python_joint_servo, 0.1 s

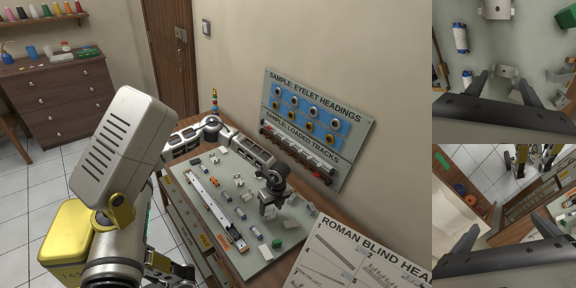R joints 145 73 -101 122 -53 115 -124, 270 -300 315, 0 0 -100, 0 100 0, 110. L joints 98 30 -108 79 -80 77 153, 521 160 70, 0 0 -100, 96 27 0, 67. Torso joints 353. Base. Camera 259 -367 862, 8 77 -64, 99 -11 -1
right.servo_j([2.527, 1.280, -1.771, 2.132, -0.923, 2.012, -2.168])
right.gripper.move(0.110)
left.servo_j([1.712, 0.520, -1.892, 1.386, -1.400, 1.351, 2.671])
left.gripper.move(0.067)
torso.move(0.353)
base.move(0.000, 0.000, 0.000)

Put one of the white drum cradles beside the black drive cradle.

left.servo_j([1.682, 0.515, -1.902, 1.379, -1.419, 1.322, 2.673])
